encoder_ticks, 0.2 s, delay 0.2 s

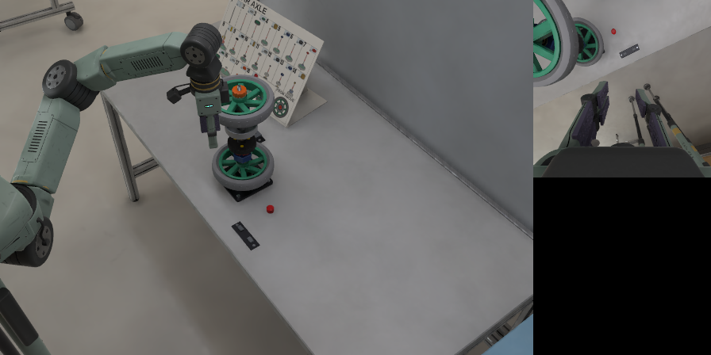R joints -29 112 64 89 66 113 152, 666 -166 370, 1 -1 -100, -68 -73 0, 44. Torso joints 606. Base. Camera -49 -869 1334, 53 40 -75, 60 -80 0
1720,3327,2780,3062,2799,3339,3783,44,606,0,0,2048

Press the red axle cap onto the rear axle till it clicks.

1721,3276,2862,3108,2880,3227,3623,36,606,0,0,2048
